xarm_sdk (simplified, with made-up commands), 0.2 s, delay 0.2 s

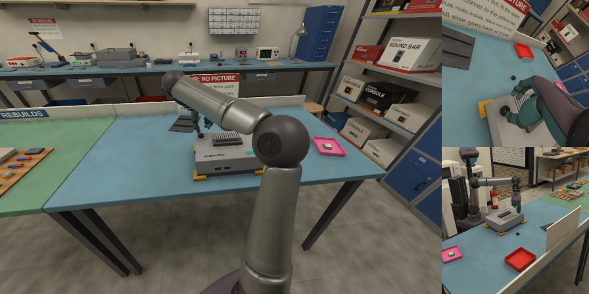R 594 -55 992, 0 0 -100, 46 -89 0, 36, tips 15 21 124, 24 72 126, 6 73 125, -10 41 65, -21 39 59. Base. Head -24 37. Camera 21 118 1341, 73 -32 -60, -41 -91 0
arm.set_servo_cartesian([594.4, -54.8, 991.8, -179.9, -0.3, 27.2])
arm.set_gripper_position(323)
arm.move_thumb(15.2, 20.9, 124.3)
arm.move_index(23.6, 72.3, 125.6)
arm.move_middle(6.1, 72.6, 125.0)
arm.move_ring(-9.7, 40.7, 65.5)
arm.move_little(-21.2, 39.0, 59.4)
base.move(0.0, 0.0, 0.0)
head.move(-24.0, 37.2)

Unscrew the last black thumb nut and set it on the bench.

arm.set_servo_cartesian([588.3, -41.1, 990.7, -179.9, -0.2, 23.3])
arm.set_gripper_position(322)
arm.move_thumb(14.9, 20.2, 124.3)
arm.move_index(23.6, 72.2, 125.6)
arm.move_middle(6.1, 73.4, 125.0)
arm.move_ring(-9.7, 40.9, 65.1)
arm.move_little(-21.1, 38.6, 59.9)
base.move(0.1, -0.1, 0.0)
